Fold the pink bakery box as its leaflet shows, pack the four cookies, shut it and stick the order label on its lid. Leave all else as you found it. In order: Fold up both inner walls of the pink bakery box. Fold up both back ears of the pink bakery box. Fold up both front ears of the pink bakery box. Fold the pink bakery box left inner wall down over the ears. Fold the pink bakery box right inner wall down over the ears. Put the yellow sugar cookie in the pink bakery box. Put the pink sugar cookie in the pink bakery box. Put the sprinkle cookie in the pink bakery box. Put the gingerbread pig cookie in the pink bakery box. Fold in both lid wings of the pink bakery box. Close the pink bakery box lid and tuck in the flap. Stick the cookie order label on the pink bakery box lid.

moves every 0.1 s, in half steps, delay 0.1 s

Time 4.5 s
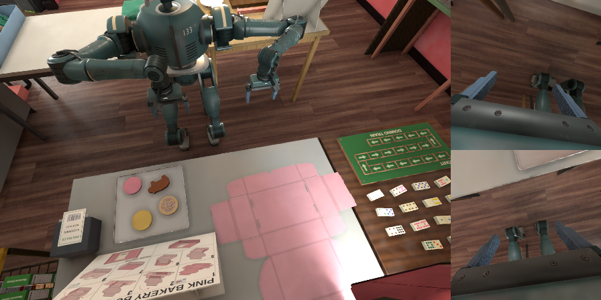C561 R446665383499600500401499483110e372615392 L538683418500600501401500483110e577638481

hold
R500496500 L500496500
R500486500e500486500 L500486500e500486500
R500472500e500470500 L500472500e500470500
R500460500e500460500 L500460500e500460500
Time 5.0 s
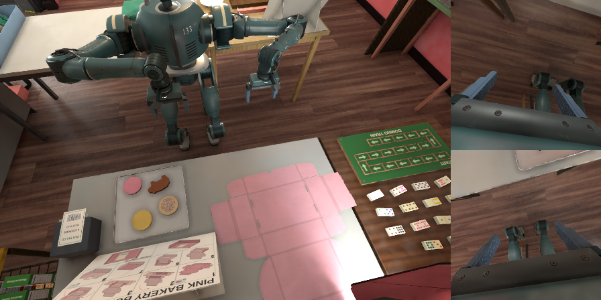C561 R446662383499600500401499483110e372612392 L538679418500600501401500483110e577635481

R500452500e500456500 L500452500e500458498
R500448500e500454500 L500448500e500456498
R500450500e500452500 L500452500e500454500
R500454500e500454500 L500454500e500454500
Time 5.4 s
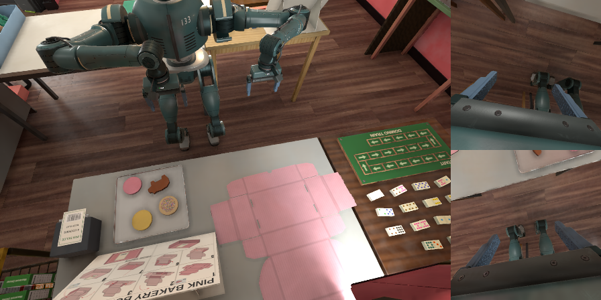C561 R446650383499600500401499483110e372602392 L538667418500600501401500483110e577626481

R500454500e500454500 L500454500e500454500
R500454500e500454500 L500454500e500454500
R500456500e500454500 L500454500e500454500
R500458500e500456500 L500458500e500456500
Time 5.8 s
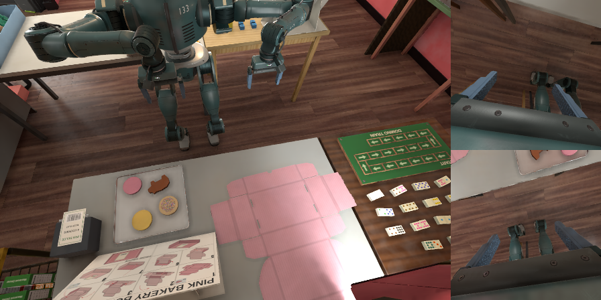C561 R446641383499600500401499483110e372592392 L538658418500600501401500483110e577616481

R500456500e500458500 L500458500e500456500
R500458500e500460500 L500460500e500458500
R500464500e500460500 L500464500e500460500
R500476500e500466498 L500474500e500462502
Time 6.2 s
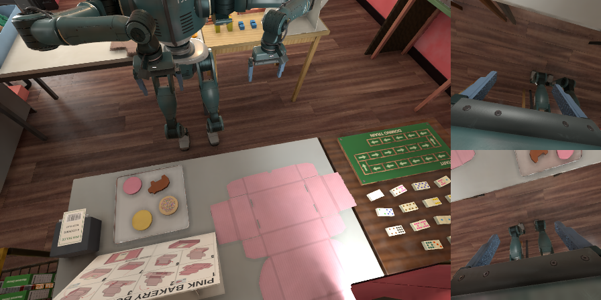C561 R446632383499600500401499483110e372583393 L538650418500600501401500483110e577606481

R500488500 L500486500
hold
hold
hold
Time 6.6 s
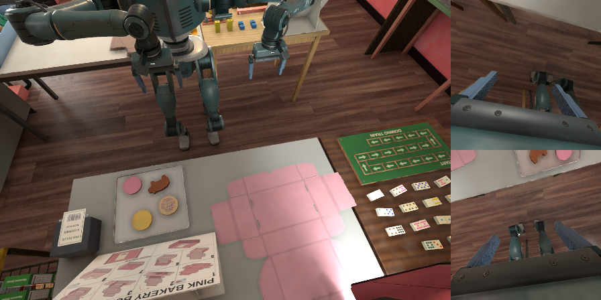C561 R446631383499600500401499483110e372581392 L538648418500600501401500483110e577604481

hold
L500500500
B502502500
B506506501
B511511502
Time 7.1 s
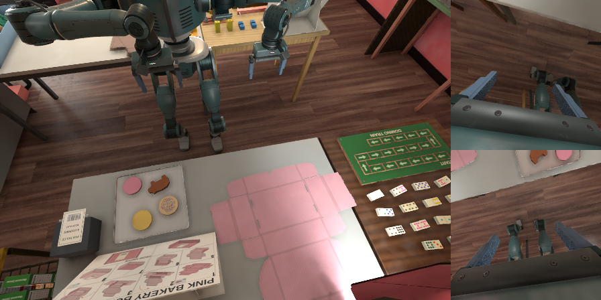C561 R447630382500600500401500483110e373581391 L539648418500600500401500483110e578604480

B517516503
B522521504
B526525505
B529529505
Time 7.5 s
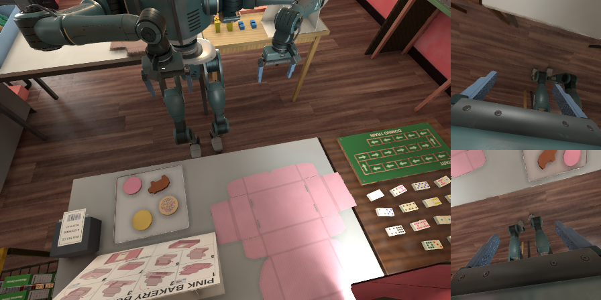C561 R458630375500600500402500482110e384581383 L550648411500600501402500482110e588604475

B532531506
B534533506
B536536507
B537537507
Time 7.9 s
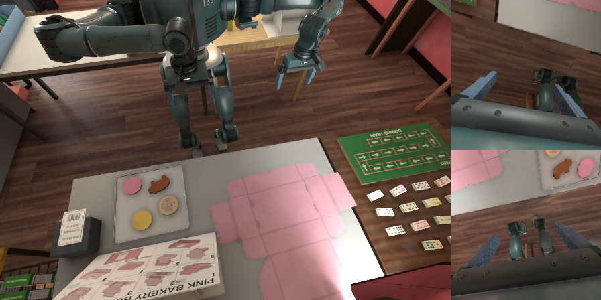C561 R477630363500600500402500480110e403581370 L568648401500600501402500480110e605604465

B538537507
B538536506
B536535506
B534534506
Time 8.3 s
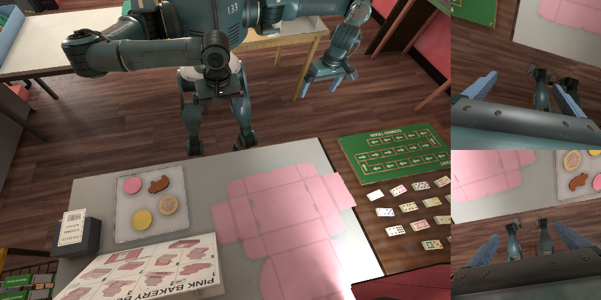C561 R499630351499600500402499478110e424581356 L589648391500600501402500478110e624604455

B532532506
B530529505
B526525505
B521520504
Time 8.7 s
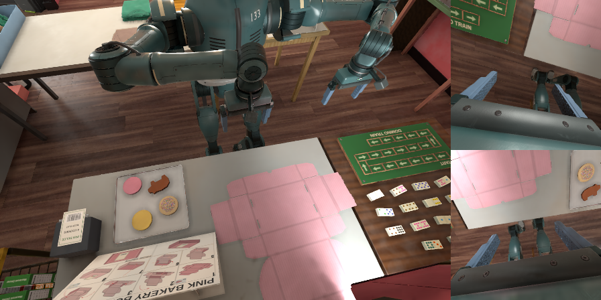C561 R516631341499600500403499476110e441581345 L605648382500600501403500477110e640604448

B516516503
B512512502
B507507501
hold
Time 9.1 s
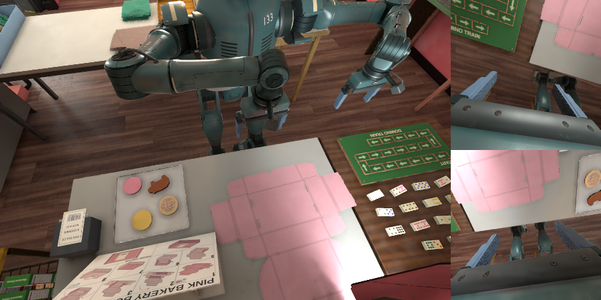C561 R523630337499600500403499476110e448581341 L612648379500600501403500476110e646604445

hold
hold
hold
hold
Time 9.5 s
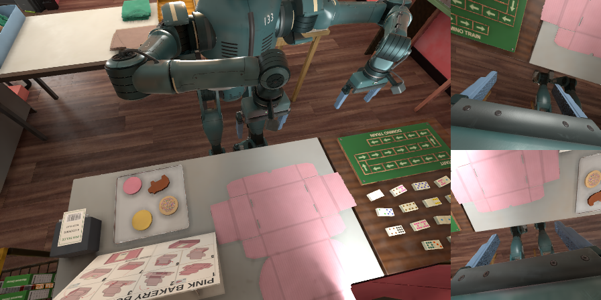C561 R523630337499600500403499476110e448581341 L612648379500600501403500476110e646604445

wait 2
R502500502
R505502506504502496500
R513504513509506493500
R520504522515512489500
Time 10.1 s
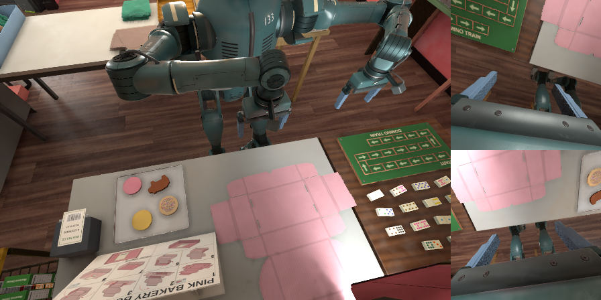C561 R524631339502600503403503478110e448582341 L612648379500600501403500476110e646604445

R530504531519516484500e496508498
R535502537526520480500e494510497
R542498544532524479500e492514497
R550490548538530475500e494522496
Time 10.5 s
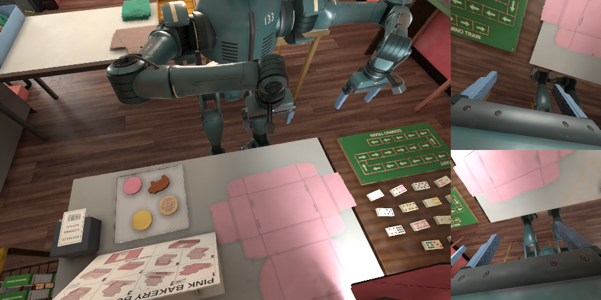C561 R532631347518596520402519495110e447584340 L612648379500600501403500476110e646604445

R556480551546534474500e492524495
R560470553554540475500e490526495
R562458547562546477500e488532495
R565444540570550478500e490536495
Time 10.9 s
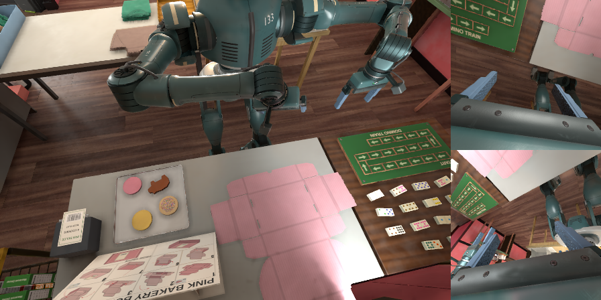C561 R547623359549573548414531540110e446590339 L612648379500600501403500476110e646604445

R566430526578554479500e486534497
R563420509586556483500e486538497
R557412489594556486500e488544497
R551410462603558489500e488544499
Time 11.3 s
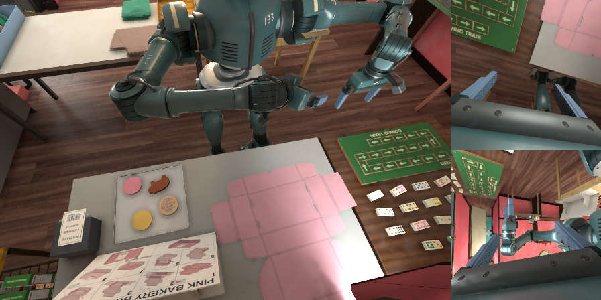C561 R561605359579529555444497583110e443598338 L612648379500600501403500476110e646604445

R544416433611560493500e486546501
R532428406619558496500e482542502
R520446381625556497500
R506474362631554497500
